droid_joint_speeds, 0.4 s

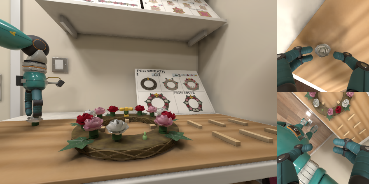R joints 158 74 -75 115 142 -106 129, 300 -143 1169, -1 1 -100, 70 -71 -1, 49, tips 0 -33 130, 12 32 131, -12 32 131. L joints 123 70 -97 83 -72 81 -102, 585 271 899, -1 0 -100, -76 -65 1, 49, tips 0 34 130, 12 -32 131, -12 -32 131. Torso joints 384. Base. Head -9 0. Camera 184 -15 980, 99 -16 0, -16 -99 0

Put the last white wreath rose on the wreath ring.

[0.00, 0.00, 0.00, 0.00, 0.00, 0.00, 0.00, 0.61, 0.000, 0.000, 0.000, 0.000, 0.000, 0.000, 0.000, 0.000, 0.000, -0.13, -0.03, -0.01, 0.01, -0.06, -0.13, 0.01, 0.61, 0.000, 0.000, 0.000, 0.000, 0.000, 0.000, 0.000, 0.000, 0.000, 0.000, 0.000, 0.000, 0.000, 0.00, 0.00]
